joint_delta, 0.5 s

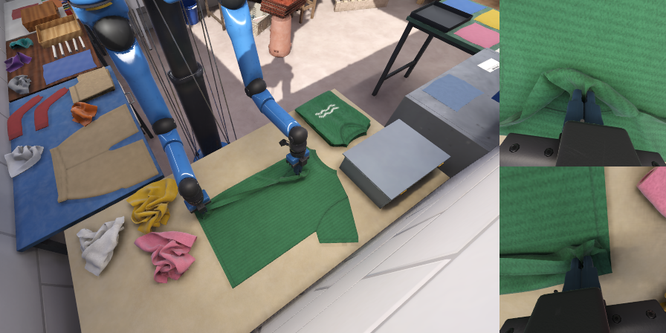R joints 6 11 82 0 -93 -6, 501 -258 837, 0 0 -100, 1 -100 0, 5. L joints -1 17 76 0 -83 1, 583 210 858, 18 0 -98, 1 -100 0, 6. Torso joints 767. Base. Camera 948 -224 1792, -47 23 -85, 53 85 -6

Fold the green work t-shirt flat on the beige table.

R499508470500523501499 L499529398498567501502 B500500500
